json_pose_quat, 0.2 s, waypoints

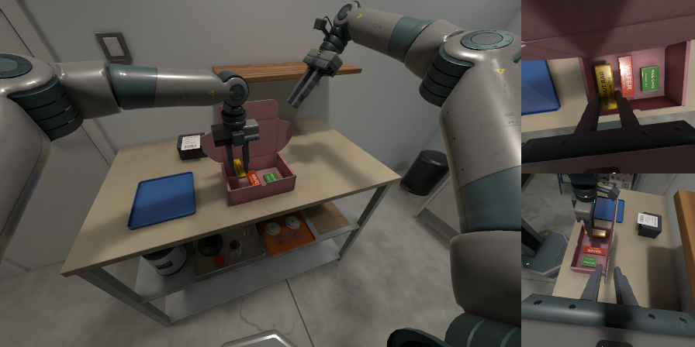R 729 -259 274, -7 58 -81, 99 12 0, 26. L 609 -45 101, 0 0 -100, 12 -99 0, 33. Base. Camera 139 -19 485, 75 -16 -65, -21 -98 0
{"right": {"position": [0.729, -0.259, 0.274], "rotation": [0.229, -0.631, -0.712, -0.204], "gripper": 0.026}, "left": {"position": [0.609, -0.045, 0.101], "rotation": [0.002, 0.998, 0.062, -0.001], "gripper": 0.033}, "base": [0.000, 0.000, 0.000]}

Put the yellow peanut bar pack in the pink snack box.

{"right": {"position": [0.725, -0.212, 0.207], "rotation": [0.229, -0.629, -0.715, -0.204]}, "left": {"position": [0.609, -0.044, 0.035], "rotation": [0.000, 0.998, 0.064, 0.000], "gripper": 0.030}}
